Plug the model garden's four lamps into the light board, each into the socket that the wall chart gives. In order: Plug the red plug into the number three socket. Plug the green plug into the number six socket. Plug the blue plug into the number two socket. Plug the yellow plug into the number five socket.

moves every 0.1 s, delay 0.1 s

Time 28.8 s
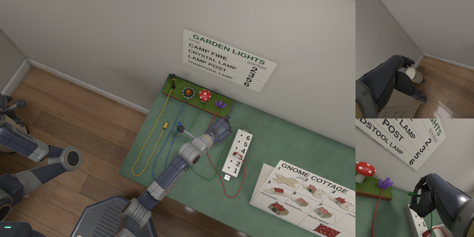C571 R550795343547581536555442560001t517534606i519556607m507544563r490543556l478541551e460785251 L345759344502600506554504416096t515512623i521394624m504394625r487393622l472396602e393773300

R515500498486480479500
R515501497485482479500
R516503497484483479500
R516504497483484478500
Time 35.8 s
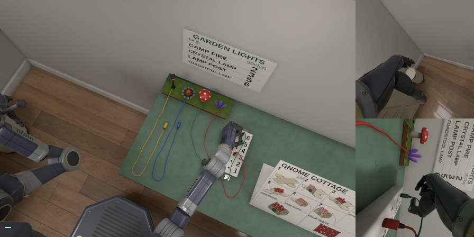C571 R567805337581551529477481595014t516527607i517568608m507544572r490540562l478540556e490785233 L345759344501600506554504416096t515512623i521394624m504394625r487393622l472396602e393773300

R479480498522509521500r500500502l500500502
R477483499522510521500r500500502l500500501
R475486499521511521500r500500502
R474488499519512521500
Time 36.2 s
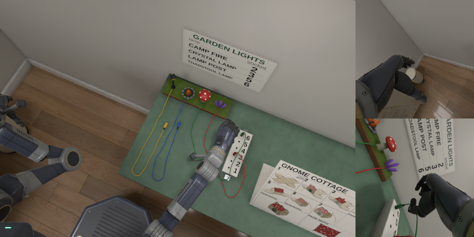C571 R558797337567563540500446584014t517527606i517567608m507544574r490540565l478539559e479789233 L345759344501600506554504416096t515512623i521394624m504394625r487393622l472396602e393773300

R473491499518513521500
R473494499517514521500e462501510
R472496499516514521500e465499508
R472497500516514521500e462495511
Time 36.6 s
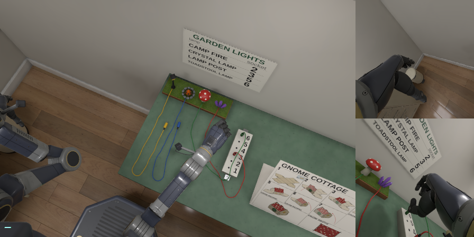C571 R545793337554570547535431563014t517527606i517567608m507544574r490540566l478539559e462791237 L345760344501600506554504416096t515512623i521394624m504394625r487393622l472396602e393773300

R470498501515515521500e457490515
R468501501514516521500e453486518
R465505502514516522500e452482518
R462509503514517523500e455479515
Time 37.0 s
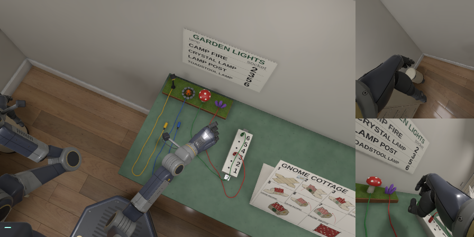C571 R532793337543573553567435535014t517527606i517567608m507544574r490540566l478539559e444788242 L345759344501600506554504416096t515512623i521394624m504394625r487393622l472396602e393773300

R462512503514517524500e463479511
R462515503514517524500
R463519504513517524500
R464524506513517525500
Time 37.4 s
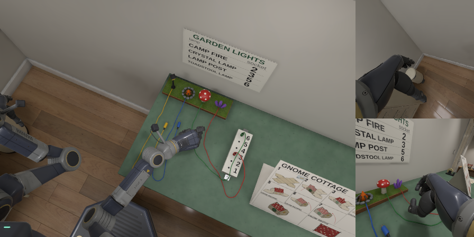C571 R515798339531574560591459503014t517527606i517567608m507544574r490540566l478539559e427780245 L345760344502600506554504416096t515512623i521394624m504394625r487393622l472396602e393773300

R469528506512515523500
R476531506510513520500
R486527505506509514500
R495520503503504507500e501497507
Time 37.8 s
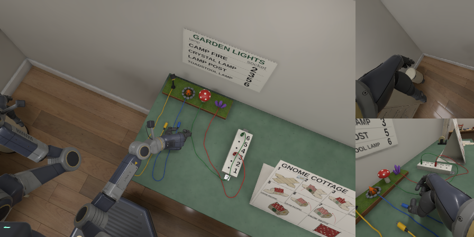C571 R501811342522571567597493476014t517527606i517567608m507544574r490540566l478539559e422776247 L345760344502600506554504416096t515512623i521394624m504394625r487393622l472396602e393773300

R499511501e501498505
R500503500500500501500e501499502
R500500499
hold
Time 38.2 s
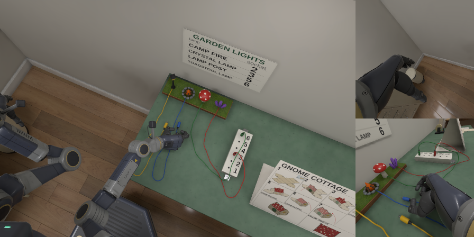C571 R500816344520570568596500473014t517527606i517567608m507544574r490540566l478539559e423776249 L345760344501600506554504416096t515512623i521394624m504394625r487393622l472396602e393773300

hold
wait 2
R502499498
hold
hold
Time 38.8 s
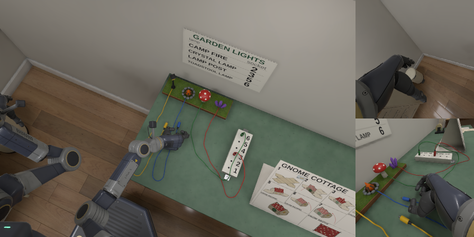C571 R500816343520571568596500473014t517527606i517567608m507544574r490540566l478539559e423776249 L345760344502600506554504416096t515512623i521394624m504394625r487393622l472396602e393773300

hold
R500503504496500501500t500496500i499504500
R499507509491501503500
R499511513487502504500
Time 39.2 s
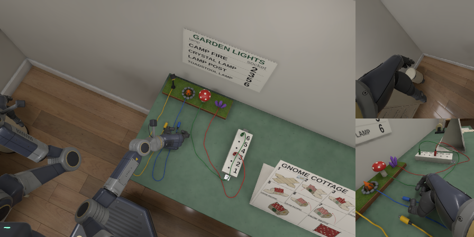C571 R500818345519574565596500473017t517525606i517570608m507544574r490540566l478539559e423775250 L345759344502600506554504416096t515512623i521394624m504394625r487393622l472396602e393773300

R499514516484502505500
R500514513487502504500
R500512508491501502500
R500511504
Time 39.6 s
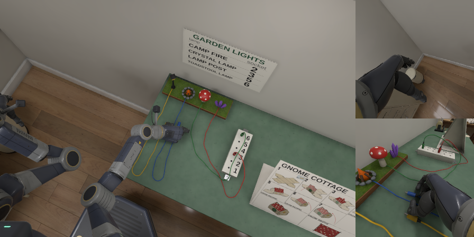C571 R500824350516586548595500470020t517523606i517571608m507544574r490540566l478539559e429767263 L345760344502600506554504416096t515512623i521394624m504394625r487393622l472396602e393773300

R500509501499500501500
R501505499
hold
R500504498t499499501
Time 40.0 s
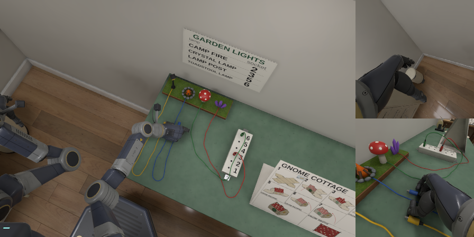C571 R500826351515587546595500470020t517523606i517571607m507544574r490540566l478539559e433766266 L345759343502600506554504416096t515512623i521394624m504394625r487393622l472396602e393773300

hold
hold
hold
Ri500501501
R501504498t500504501i501496501
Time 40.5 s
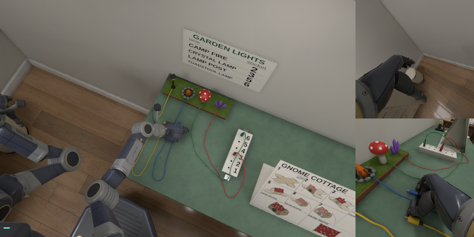C571 R500826351515587546595500470020t517523606i517571607m507544574r490540566l478539559e433766266 L345760344502600506554504416096t515512623i521394624m504394625r487393622l472396602e393773300

R502504498
R503504497i500495500
R503504497t499503500i500495500
R503504497t499503500i500495500
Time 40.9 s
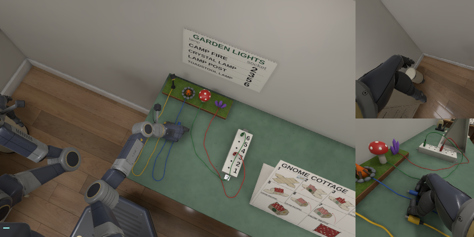C571 R500827351515587546595500470016t518525606i518567608m507544574r490540566l478539559e433767266 L345760344502600506554504416096t515512623i521394624m504394625r487393622l472396602e393773300

Rt499503500i500495500
Rt499503500i500496500
Rt499504500i500496500
Ri500496501
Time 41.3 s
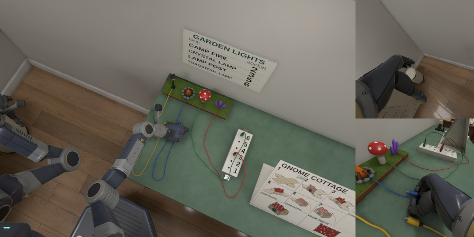C571 R501827351515587546595500469011t518527606i518562607m507544574r490540566l478539559e433767266 L345760344502600506554504416096t515512623i521394624m504394625r487393622l472396602e393773300

Rt499504501i500496501
Rt499504501i500496501
Rt499504500i500495500
R500499498t499501500i500499500
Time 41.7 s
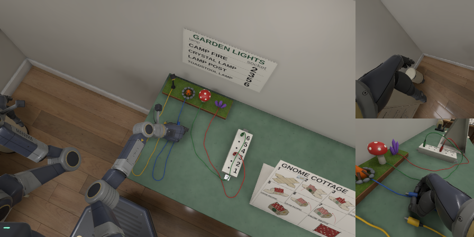C571 R501826351515587546595500469004t518531606i518558608m507544574r490540566l478539559e433767266 L345759344502600506554504416096t515512623i521394624m504394625r487393622l472396602e393773300

R501492497500499500500t500504498i501496498m500500499r500501499
R503483496500497497500t500508496i501492495m500500497r500500497l501500497e490497497
R505475494499492493500i501493496
R506476494499490492500t500504498i501495498m500500497r500500497
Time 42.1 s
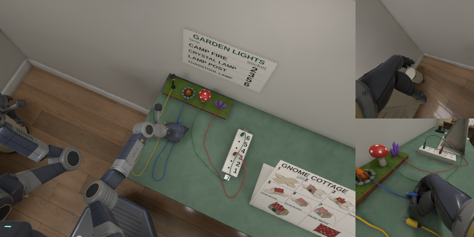C571 R501823350516587546596498471002t518533606i519556608m507544573r490540565l479539559e431766265 L345760344501600506554504416096t515512623i521394624m504394625r487393622l472396602e393773300

R506483494499493493500m500500497r500500497l501500498
R504490496499496495500m500500497l500500498
Rm500500497r500500497l500500498
Rm500500497l500500498
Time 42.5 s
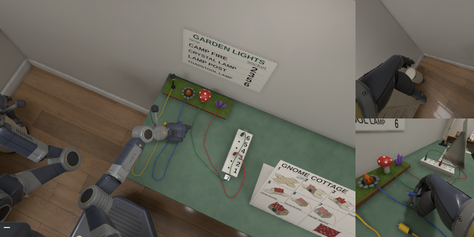C571 R503815348519587546598488483002t518534607i519556608m507544569r490540561l479539555e427768262 L345759344502600506554504416096t515512623i521394624m504394625r487393622l472396602e393773300

hold
Rm500500497r500501498l500501498
R503495496500498499500
R507488494499495496500
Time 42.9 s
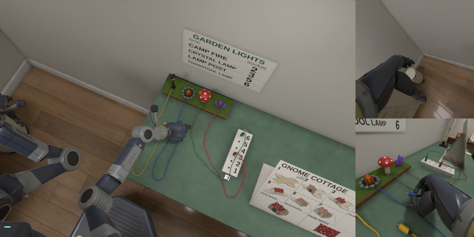C571 R504815349519587546598487483002t518534607i519556608m507544565r490540559l479540553e427768261 L345760344502600506554504416096t515512623i521394624m504394625r487393622l472396602e393773300

R511482490497490492500m500501499r500501499l500501499
R516477486495485488500e493506489
R520476483494481484500
R522478482492479482500r499502499
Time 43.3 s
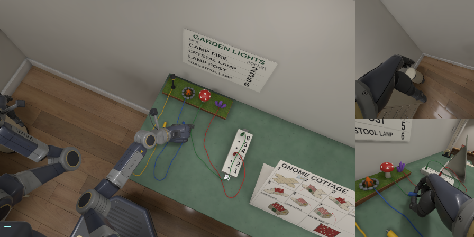C571 R508808345523586545597476498002t518534607i519556608m507545563r490541557l478541552e425770258 L345760344502600506554504416096t515512623i521394624m504394625r487393622l472396602e393773300

R523481481491478480500t500505497i501494496
R523484481491478479500t500506497i501493496
R523487482491479479500t501507496i502492496
R522489482491480479500t501508496i502492496
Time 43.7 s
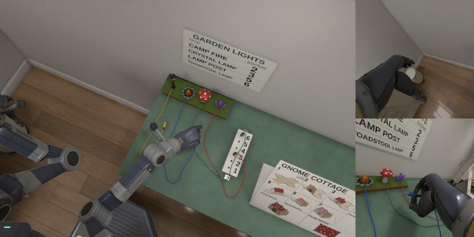C571 R517800338532585543584454529002t518534606i519556608m507545563r490543556l478541552e427778249 L345760344502600506554504416096t515512623i521394624m504394625r487393622l472396602e393773300

R521493482489480479500t501509495i502491495l500501499
R520496482488480479500
R519498483488481479500
R519499483487483478500
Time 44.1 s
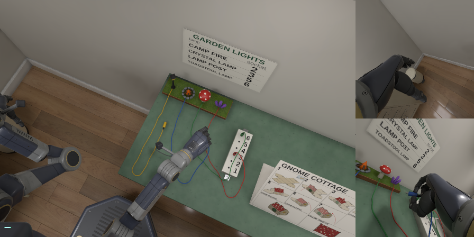C571 R529796330547578541548438563002t518534606i520556608m507545563r490543556l478542551e447792232 L345759344502600506554504416096t515512623i521394624m504394625r487393622l472396602e393773300

R520500483486484478500
R521501483485485478500
R522503484483486477500
R522504484482488477500
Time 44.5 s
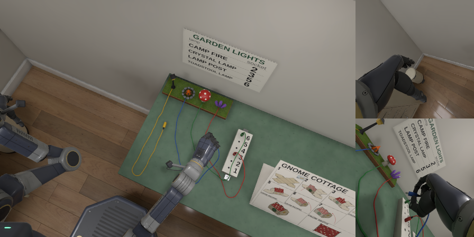C571 R538795322562569538510445583002t518534606i520556608m507545563r490543556l478542551e457794224 L345759344502600506554504416096t515512623i521394624m504394625r487393622l472396602e393773300

R524506483482489478500
R526509483481490478500t500507496i500492496m500500499
R527512484482492481500i500493497
R527514485485495485500t500503498i500496498r500500499
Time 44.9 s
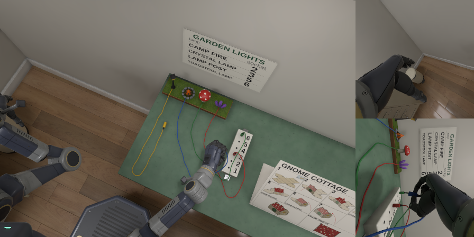C571 R549798315577556532481473594002t518534606i520556608m507545563r490543556l478542551e461794225 L345759344501600506554504416096t515512623i521394624m504394625r487393622l472396602e393773300

R523514487490497490500
R516511491m500500501r500500501l501499501
R509506494499500499500t500504498i501494498r500500501
hold
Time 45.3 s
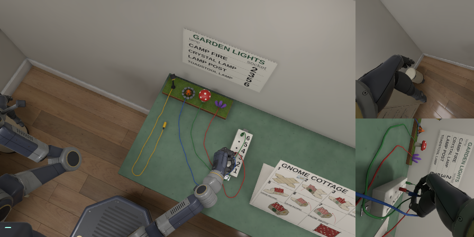C571 R559804310583548528473491596002t518534607i519556608m507545562r490543556l478542551e464793227 L345759344501600506554504416096t515512623i521394624m504394625r487393622l472396602e393773300

hold
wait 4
R499499500
hold
hold
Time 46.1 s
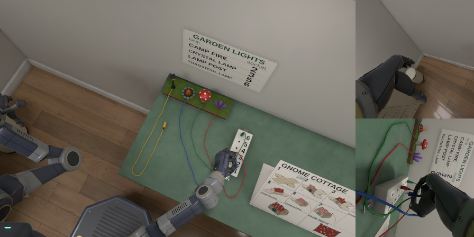C571 R560804309583548528473491596002t518533607i519556609m507545563r490543557l478541552e465793227 L345759344501600506554504416096t515512623i521394624m504394625r487393622l472396602e393773300

R499500499
R499501499
R499507500
R499513500
R500514500
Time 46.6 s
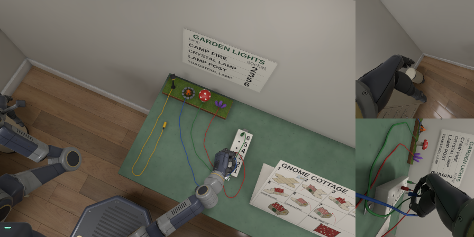C571 R560806309583548528473491596002t518533607i519556609m507545563r490543557l478541552e464793227 L345759344501600506554504416096t515512623i521394624m504394625r487393622l472396602e393773300

R500512499
R500509499
R500507498
R499505498
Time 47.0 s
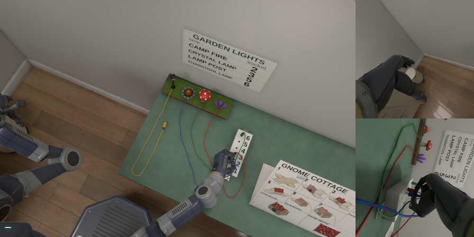C571 R560811310583548528473491596002t518533607i519556609m507545563r490543557l478541552e464793226 L345759344501600506554504416096t515512623i521394624m504394625r487393622l472396602e393773300

Rt500506497i500493496
Rt501507497i501492496r500500499
Rt501508496i501491495
Rt502509496l500501499
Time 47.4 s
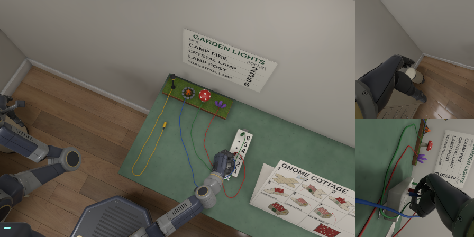C571 R560812309583548528473491596002t517534607i519556608m507545563r490543557l478541552e464793226 L345759344502600506554504416096t515512623i521394624m504394625r487393622l472396602e393773300

Rt502510495i502490494
Rt502513494i503488493
R500503499t503519489i504482488r500500501l501499501
R501504499t504522486i505479485
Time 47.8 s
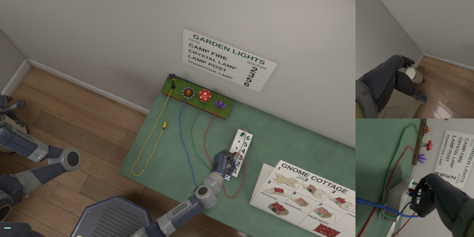C571 R560812309583548528473491596001t517534607i519556608m507545563r490543556l478542551e464793226 L345759344501600506554504416096t515512623i521394624m504394625r487393622l472396602e393773300

R501508498r500501500
R500512498t504522486r500500499l500501500
R500515498l500501499
R500518497
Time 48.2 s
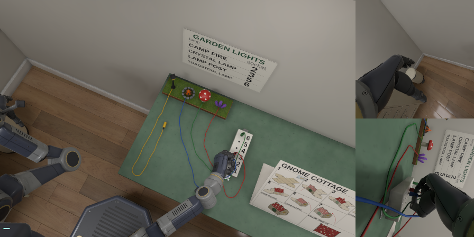C571 R560813309584547528473491596001t516535606i519556608m507545563r490543557l478541551e464793226 L345759343502600506554504416096t515512623i521394624m504394625r487393622l472396602e393773300

R500518497
R500516497
hold
hold
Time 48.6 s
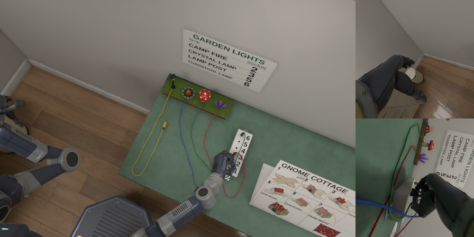C571 R560815309584547528473490596000t514536605i518556609m507545563r490543556l478542551e464793226 L344760343502600506554504416096t515512623i521394624m504394625r487393622l472396602e393773300

hold
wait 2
R500509498
R499504498
R499500498
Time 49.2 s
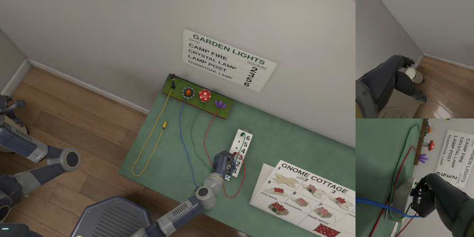C571 R560815309584547528473491596000t514536605i518556609m507545563r490543556l478542551e464793226 L345760344502600506554504416096t515512623i521394624m504394625r487393622l472396602e393773300

R499498498
R499497498
hold
hold
